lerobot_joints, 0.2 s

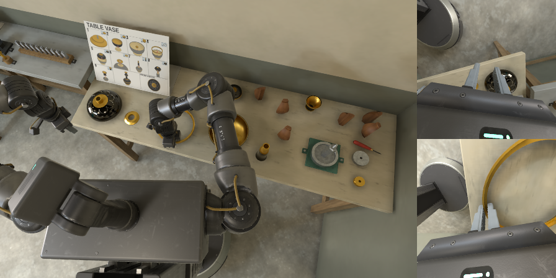R joints 87 -5 -117 97 -64 -6 104, 414 8 21, 0 0 -100, 100 -4 0, 8. L joints 115 62 -121 122 -77 5 102, 418 415 181, 0 0 -100, 71 71 0, 31. Torso joints 742. Base. Camera 22 -217 1098, 35 5 -93, 2 -100 -5
{"right_j1.pos": 86.8, "right_j2.pos": -5.2, "right_j3.pos": -117.1, "right_j4.pos": 96.7, "right_j5.pos": -63.6, "right_j6.pos": -6.0, "right_j7.pos": 103.7, "right_grip.pos": 7, "left_j1.pos": 115.1, "left_j2.pos": 62.0, "left_j3.pos": -121.1, "left_j4.pos": 121.9, "left_j5.pos": -76.7, "left_j6.pos": 5.1, "left_j7.pos": 102.4, "left_grip.pos": 28, "t1.pos": 741.7, "forward.pos": 0.0, "left.pos": 0.0, "turn_left.pos": 0.0}

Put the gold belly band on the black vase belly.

{"right_j1.pos": 90.3, "right_j2.pos": -3.2, "right_j3.pos": -114.9, "right_j4.pos": 101.6, "right_j5.pos": -65.4, "right_j6.pos": -4.4, "right_j7.pos": 108.6, "right_grip.pos": 0, "left_j1.pos": 114.6, "left_j2.pos": 61.9, "left_j3.pos": -121.2, "left_j4.pos": 121.9, "left_j5.pos": -76.2, "left_j6.pos": 4.6, "left_j7.pos": 102.4, "left_grip.pos": 28, "t1.pos": 745.8, "forward.pos": -0.1, "left.pos": 0.0, "turn_left.pos": 0.0}
